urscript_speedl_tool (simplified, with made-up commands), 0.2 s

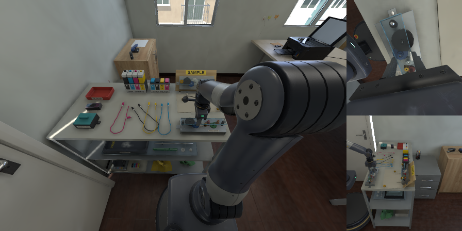R 139 521 403, 0 100 1, 1 -1 100, 43. Base. Head 0 50. Camera 594, 0 77 64, 100 0 0

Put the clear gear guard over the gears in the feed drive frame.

speedl(in_tool([0.002, 0.002, 0.000, 0.00, -0.02, 0.00]), a=5)
rq_move(121)
set_base([0.000, 0.000, 0.00])
set_head([0.00, 0.00])
